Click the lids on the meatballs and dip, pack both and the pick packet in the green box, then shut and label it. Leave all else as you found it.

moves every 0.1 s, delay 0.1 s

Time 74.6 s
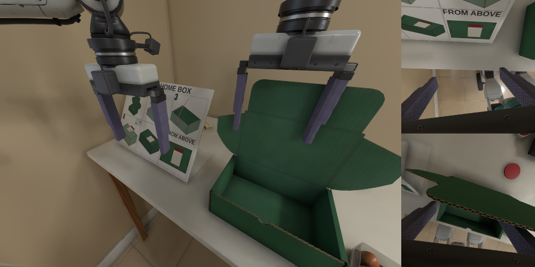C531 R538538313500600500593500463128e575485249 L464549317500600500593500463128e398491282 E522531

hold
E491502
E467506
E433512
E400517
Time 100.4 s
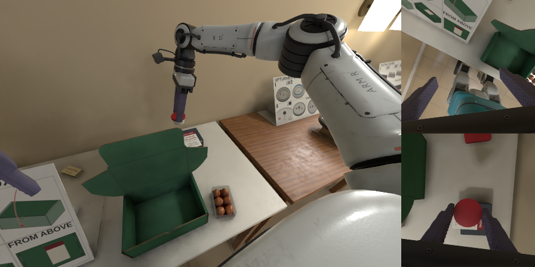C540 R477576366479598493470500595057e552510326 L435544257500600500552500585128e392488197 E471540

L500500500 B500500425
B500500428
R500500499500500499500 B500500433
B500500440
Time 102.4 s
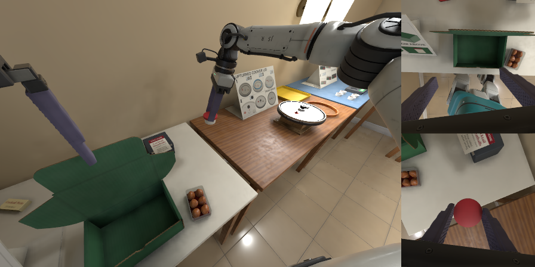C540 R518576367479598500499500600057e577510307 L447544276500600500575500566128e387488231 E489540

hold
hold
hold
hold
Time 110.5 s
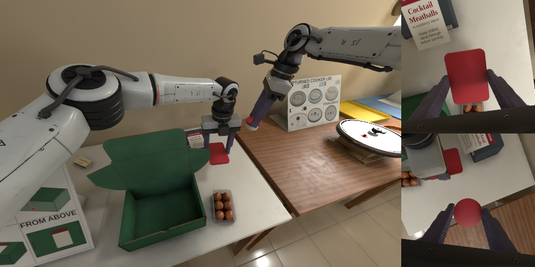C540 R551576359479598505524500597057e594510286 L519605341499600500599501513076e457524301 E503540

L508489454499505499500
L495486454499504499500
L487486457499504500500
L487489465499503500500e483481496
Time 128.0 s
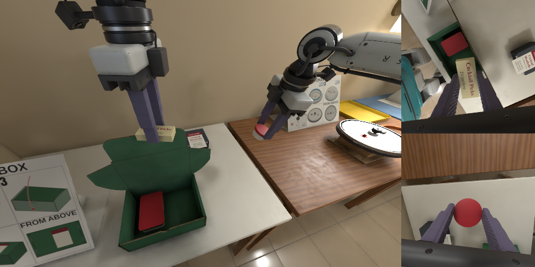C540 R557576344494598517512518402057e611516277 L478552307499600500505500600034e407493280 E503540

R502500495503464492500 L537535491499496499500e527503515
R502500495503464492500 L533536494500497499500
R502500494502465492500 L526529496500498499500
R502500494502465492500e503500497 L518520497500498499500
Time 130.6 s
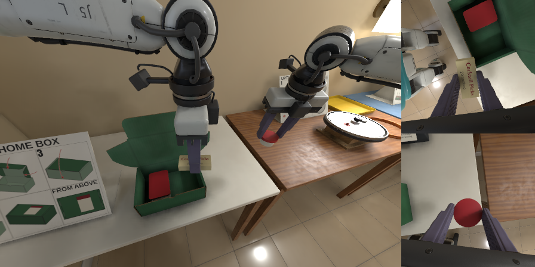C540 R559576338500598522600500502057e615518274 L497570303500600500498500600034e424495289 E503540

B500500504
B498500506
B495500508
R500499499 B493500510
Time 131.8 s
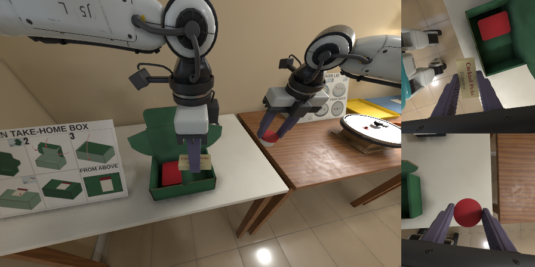C540 R559576338500598521600500502057e615517273 L497570303500600500498500600034e424495288 E503540

B492500512
B493500510
B495500508
B496500506
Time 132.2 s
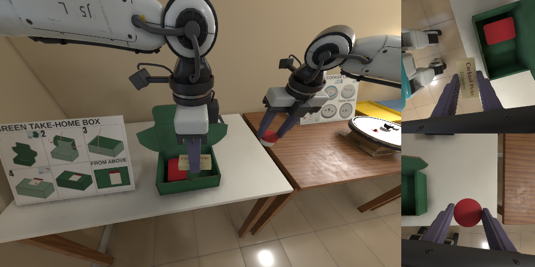C540 R559576338500598522600500502057e615518273 L497570303500600500498500600034e424495288 E503540

hold
B499500501
B499500502
B497500505
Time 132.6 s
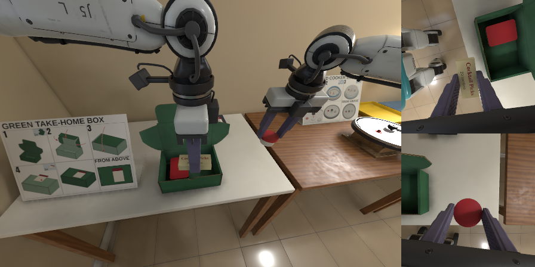C540 R559576338500598522600500502057e615518273 L497570303500600500498500600034e424495288 E503540

B495500508
B493499510
B492499512
B491500513
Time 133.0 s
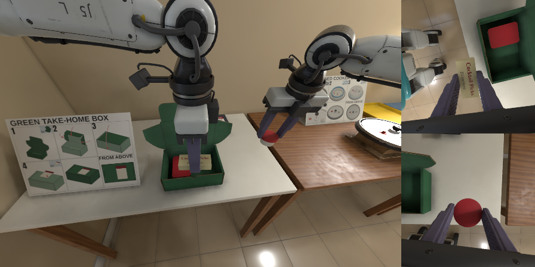C540 R559576338500598521600500502057e615518273 L497570303500600500498500600034e424495288 E503540

B491500515
B490500515
B490500515
B490500515
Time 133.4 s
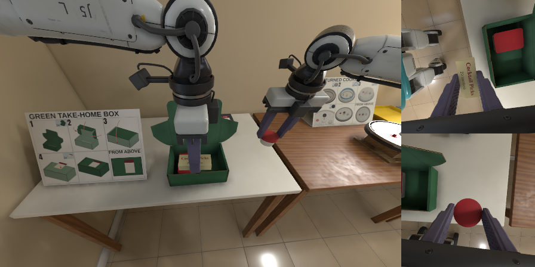C540 R559576338500598521600500502057e615517273 L497570303500600500498500600034e424495288 E503540

B491500514
B492500512
B494500510
B495500508
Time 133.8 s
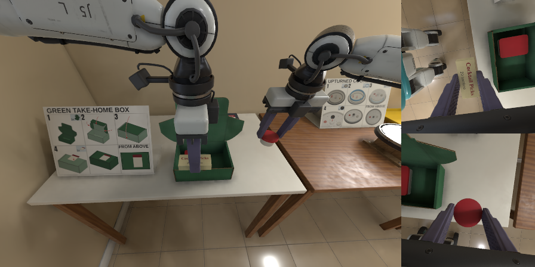C540 R559576338500598522600500502057e615518273 L497570303500600500498500600034e424495288 E503540

B496500506
hold
hold
hold
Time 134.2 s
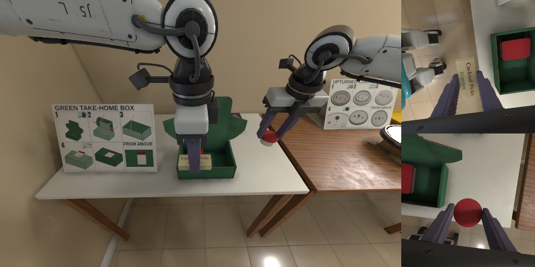C540 R559576338500598522600500502057e615518273 L497570303500600500498500600034e424495288 E503540

hold
hold
R488505506
R476512514
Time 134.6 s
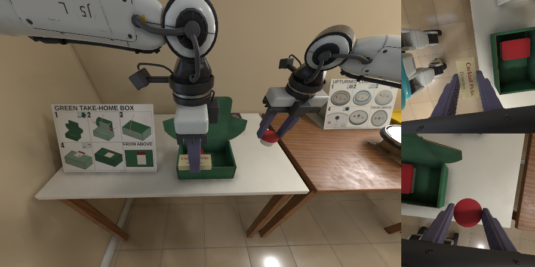C540 R559576338500598522600500502057e615517273 L497570303500600500498500600034e424495288 E503540

R465518520
R457521524
R454523525
R453524526
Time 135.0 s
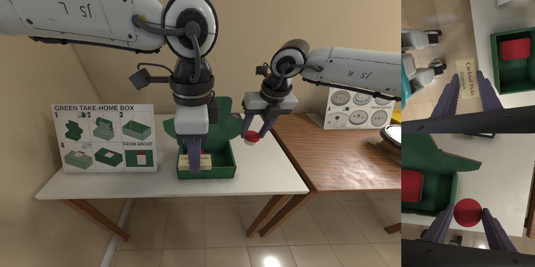C540 R545583345500598521600500502057e603519284 L497570303500600500498500600034e424494288 E503540

R455523526
R458521524501499501500
R467516519
R477511513
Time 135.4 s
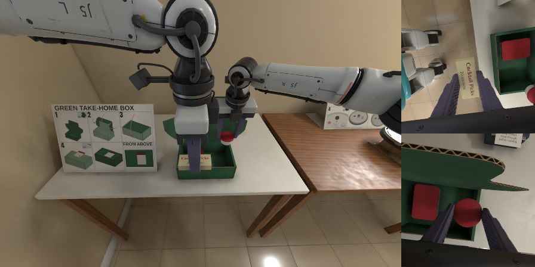C540 R526593356500598520600500502057e584524294 L497570303500600500498500600034e424494288 E503540

R489505507
R497501502501500500500
hold
hold
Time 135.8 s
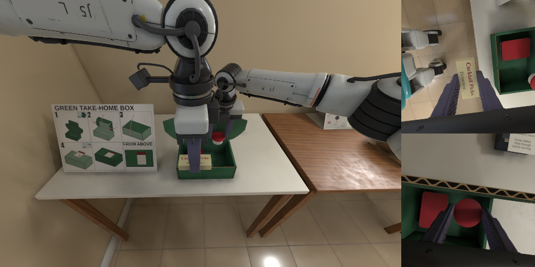C540 R519596360499598522600500502057e577527296 L497570303500600500498500600034e424494288 E503540

hold
R500514500
R500530500e499511502
R500541500
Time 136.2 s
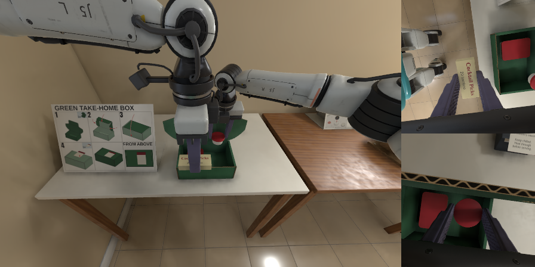C540 R519598360499598522600500502057e577528297 L497570303500600500498500600034e424495288 E503540

R500543500
R499541499
R499533500
R500524500
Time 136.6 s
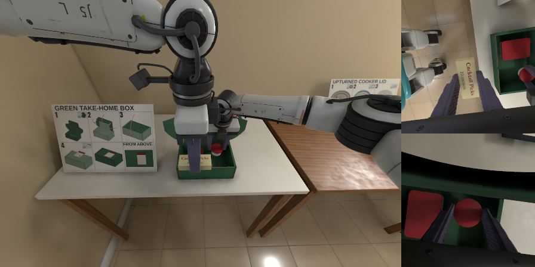C540 R519617360500598521600500502057e576536298 L497570303500600500498500600034e424495288 E503540

R501517500500500500510
R500509500
hold
R500500500
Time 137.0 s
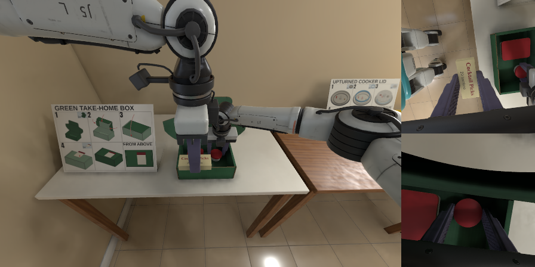C540 R519625360499598521600500503057e575540298 L497570303500600500498500600034e424495288 E503540

hold
hold
R500487500
R500473500
R500461500
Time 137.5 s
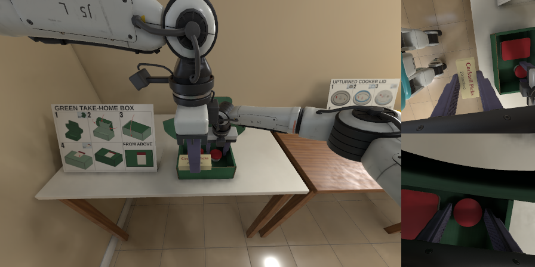C540 R519623360500598522600500503067e575539298 L497570303500600500498500600034e424495288 E503540

R501455500
R501452500
R504455499 L501501501
R518468499 L505507509
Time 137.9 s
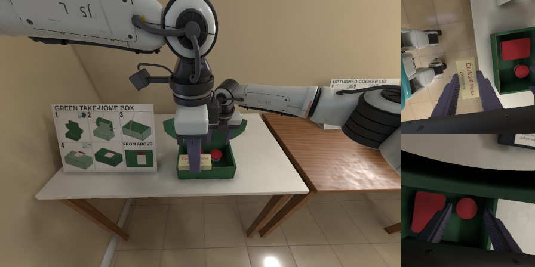C540 R520604360499598522600500502067e577530297 L497570303500600500498500600034e424495288 E503540

R536483499 L510515518
R547494499 L515523527
R552499498 L518528533
R554501497e538499482 L519530537
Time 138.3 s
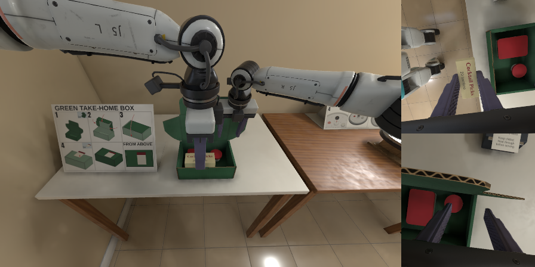C540 R533594359499598522600500502067e588526293 L501576310500600499498501600034e429499292 E503540

R554501497e535499481 L520531538
R554500497e532502481 L521532538
R553500497e530504480 L520532538
R551500498e526502480 L519529536
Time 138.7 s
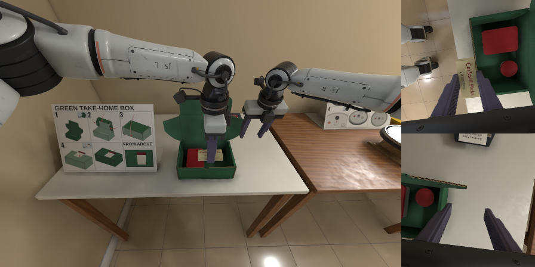C540 R556595358499598522600500503067e604526285 L510589326500600499498501600034e441509299 E503540

R546500498 L518526533
R536500498 L514521525
R525500498 L509514517
R512500499 L504507510
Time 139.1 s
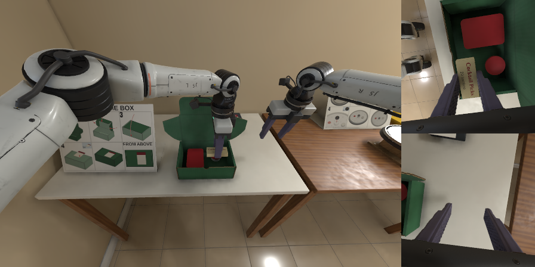C540 R576595357499598522600501503067e614527277 L517601340500600499498501600034e454521301 E503540

hold
hold
R500500500
L500502500
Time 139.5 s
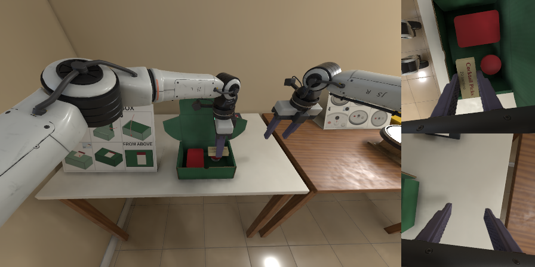C540 R579595357499598521600500503067e615527276 L518602342500600500498500600034e456523301 E503540

L501514500
L500529500
L500540500
L500543500
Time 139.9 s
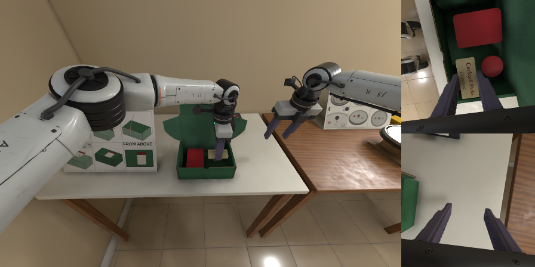C540 R579595357499598521600500502067e615527276 L518609342500600500498500600034e457526302 E503540

L500540500
L501534500
L501525500
L500517500501499500510
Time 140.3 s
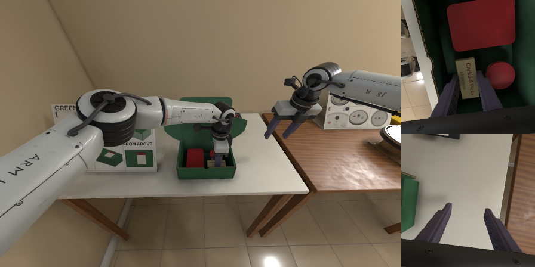C540 R579594357499598521600500502067e615527276 L518626342500600500498500600034e459536302 E503540

L500509500
L500503500500500500500
hold
hold
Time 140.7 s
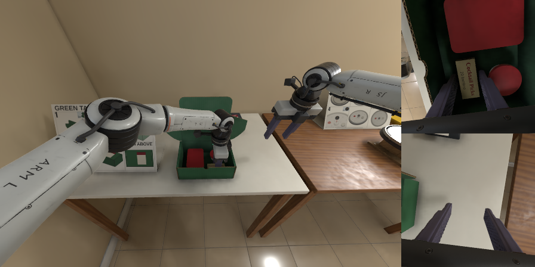C540 R579594357499598522600500502067e615527276 L518631342500600500497500600044e460539302 E503540

hold
L500485500
L500469500
L500455500e494471499
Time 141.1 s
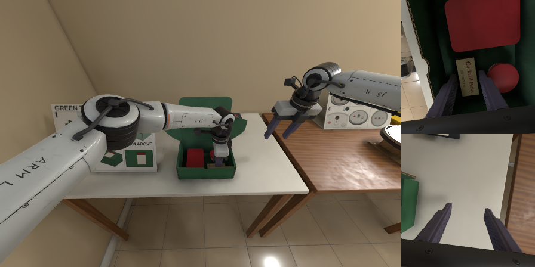C540 R579595357499598521600500503067e615527276 L518626342500600500497500600044e459538302 E503540

L500448500e497469498
L500444500e496469496
L500444499e497472495
L499445500e500473494
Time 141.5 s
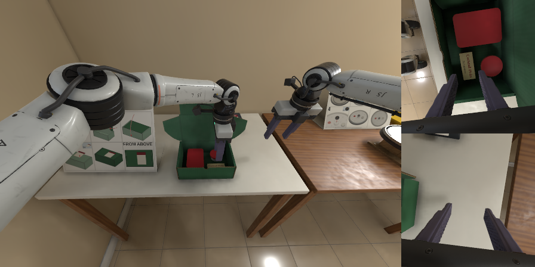C540 R579595357499598521600500503067e615527276 L518604342500600501497499600044e457525301 E503540

L500447500
L500457500
L500471500
L500486500
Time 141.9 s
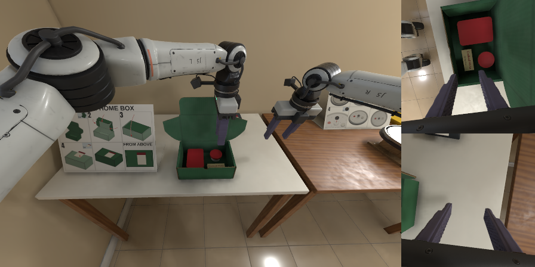C540 R579595357499598521600500503067e615527276 L518583342500600500497500600044e457514299 E503540

L500496500
hold
hold
L500501500
R500504500e500505500 L500505500e500505500
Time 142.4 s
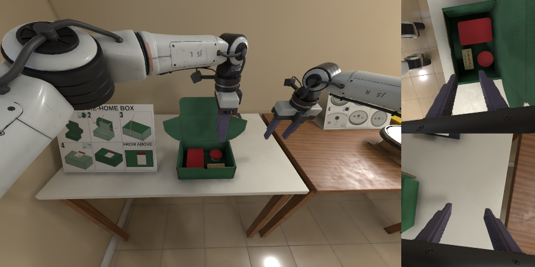C540 R579595357499598521600500503067e615527276 L518581342500600500497500600044e457513298 E503540

R500512500e500512500 L500512500e500512500
R500521500e500518500 L500520500e500518500
R500525501e500522500 L500525500e499522501
R500524500e500522500 L500524500e499522501
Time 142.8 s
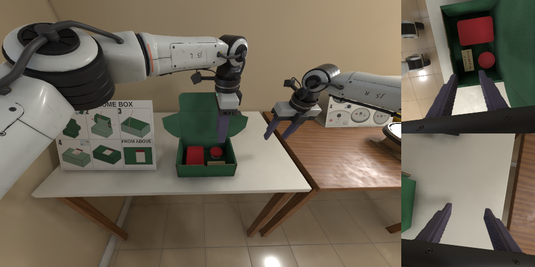C540 R579596357499598521600500502067e615526276 L518582342500600500497500600044e457512298 E503540

R500520500e500520499 L500520500e500520500
R500519500e500520499 L500520500e500520500
R500519500e500520500 L500519500e500520500
R500519500e500519500 L500519500e500519500
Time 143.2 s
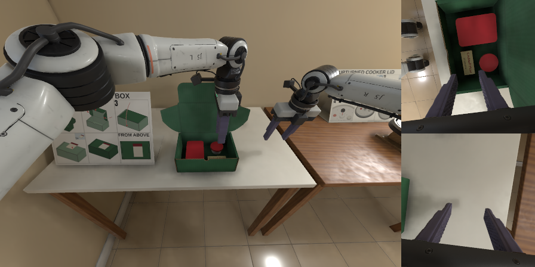C540 R579596357499598522600500503067e615527276 L518582342500600500497500600044e457513298 E503540

R500515500e500517499 L500516500e501517499
R500508500e500512499 L500509500e501512499
hold
R500500500
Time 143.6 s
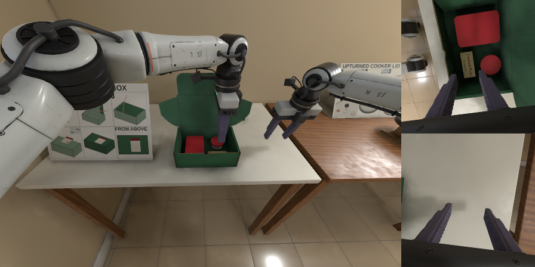C540 R579594357499598522600500503067e615527276 L518581342500600500497500600044e457513298 E503540

hold
hold
R493492505500508503495 L496498501500493496500
R486481510500517506487 L492495502500484492497
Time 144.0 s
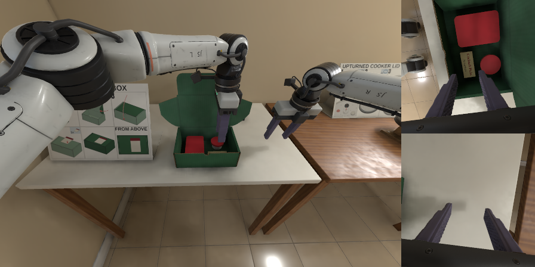C540 R579594357499598521600501501067e615527276 L518581342501600500496500600044e457513298 E503540

R481469515499525509500 L488491504500476489500
R480463516498530511479 L487490504499472486500
R481461515498532512500 L486489505498469485500
R483462513497533512492 L485488505497469484500
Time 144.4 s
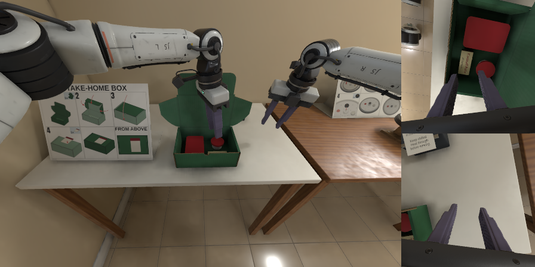C540 R571581363493598521591514462046e608523281 L513577344518598504460504592041e442510299 E503540

R484465511496533512500 L485488505495469484500
R482470508496533512494 L485488506493470483497e458497490
R479475506496533512500 L485488506492471483500
R476479503495533512500 L484488505490471483500
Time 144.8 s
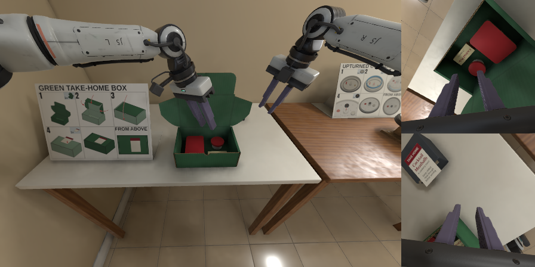C540 R563566368486597520558525422032e600518285 L507572346539592509427525563038e422508295 E503540

R472482501494531511500 L484487505488472482500
R471483500494529510500 L484487505487473481500
R475487500495523508500e487490502 L484487505486474481500
R482490499497516506500 L484487505484475481497
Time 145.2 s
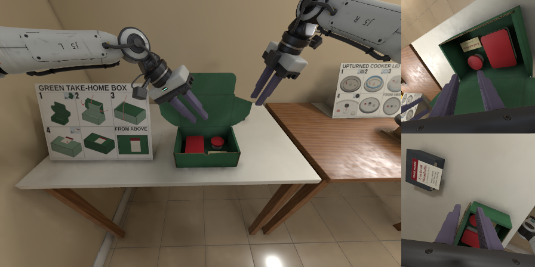C540 R551558368480596519514522404032e593514288 L500566348558580515419555522038e406510290 E503540

R491495499499508503500 L484487505483476481500
L484487505482478481500
R500500501500500501500 L484487505481479480496
L484487505480480479497
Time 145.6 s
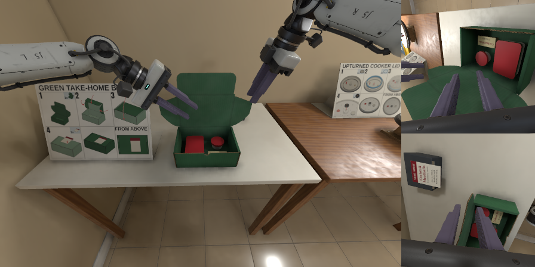C540 R548556368478596520503521402032e591512288 L493560351573565519439576478033e393515283 E503540

R500500500 L485486505479482479500
L485486506477484479500
L485486507476485479500
L485486508476487479500
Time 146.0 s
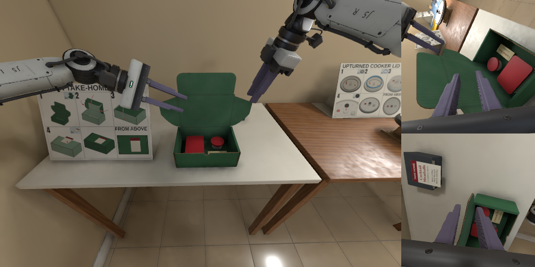C540 R548556368477595520503521402032e591512288 L486554353586546523475576440032e384522277 E503540

L486487509476488478500
L487487510475489478500
L489487512474492478500
L490487514474494478500e501511503
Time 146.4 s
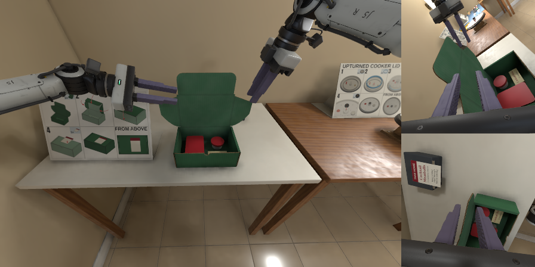C540 R548556368477595520503521402032e591512288 L480548357593525525510550414032e380529274 E503540

L492488515475495479500e503510505
L492489515477496480500e504510506
L494491513482497484500
L496494509487498489500
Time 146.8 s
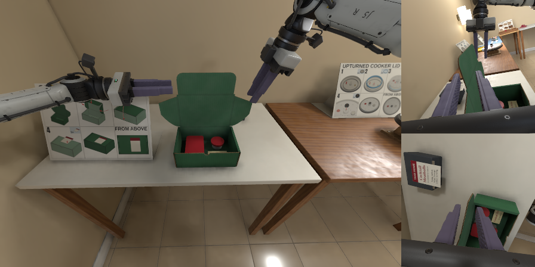C540 R548556368478595520503521402032e591512288 L476543364596505526526510404032e381534276 E503540

L499497504494499494500
hold
L500500500500500500500
hold
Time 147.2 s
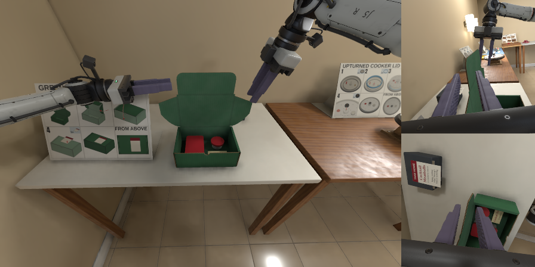C540 R548556368477595520503521402032e591512288 L475542365596500527527500404032e382535277 E503540

hold
R499504501 L504500501
R498507501 L509500503
R498510502 L512500504
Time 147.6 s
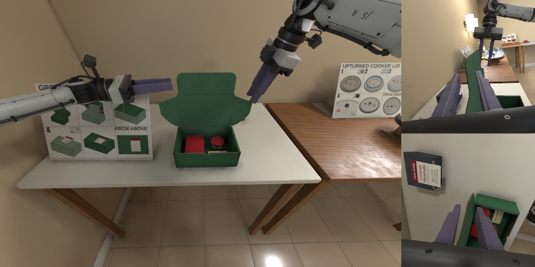C540 R548557368477595520503521402032e591512288 L477541365596500527527500404032e382535278 E503540

R498511502 L514500504
R497512503 L516500504
R498513503 L516500503
R498513500 L516501499503503501500
